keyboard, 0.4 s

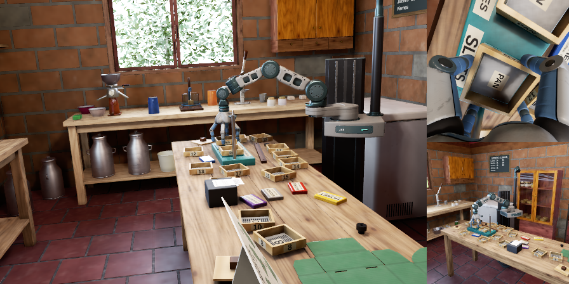R 44 481 2153, 0 100 0, -98 0 19, 115, tips 0 -67 157, 67 0 158, 0 68 158, -67 0 157. Base. Camera 567, -1 22 97, 100 5 0

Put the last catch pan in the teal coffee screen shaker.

> d1 f10 s1 e1 x15
